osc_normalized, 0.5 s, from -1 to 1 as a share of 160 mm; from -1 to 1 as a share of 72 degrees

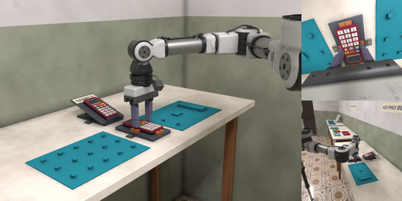R 698 35 37, 0 0 -100, 0 100 0, 51. Base. Camera 75 740 386, 61 -74 -29, -77 -64 -1

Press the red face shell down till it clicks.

[0.000, -0.001, 0.032, 0.003, 0.000, -0.004, -0.16, 0.000, 0.000, 0.000]
